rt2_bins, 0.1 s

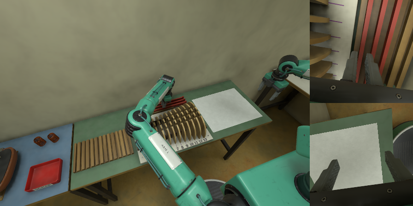R 493 -412 980, 0 0 -100, -100 1 0, 82. L 721 170 861, -1 13 -99, 100 -1 -1, 15. Base. Camera 106 392 1646, 63 -17 -76, -31 -95 -5

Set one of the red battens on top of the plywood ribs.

0 128 128 128 128 128 128 65 128 128 127 128 128 128 221 128 128 128
